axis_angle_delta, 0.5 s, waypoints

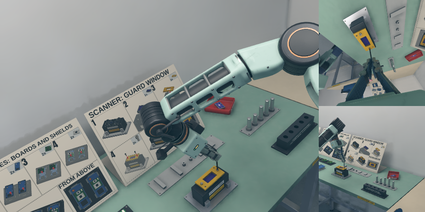R 478 49 157, -6 -58 -81, 99 -10 0, 3. Camera 27 461 793, 71 -41 -57, -59 -79 -16

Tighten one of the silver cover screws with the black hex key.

position: 0.3 -0.1 -0.2; rotation: 0.01 0.00 -1.00 21.4; gripper: 0.0
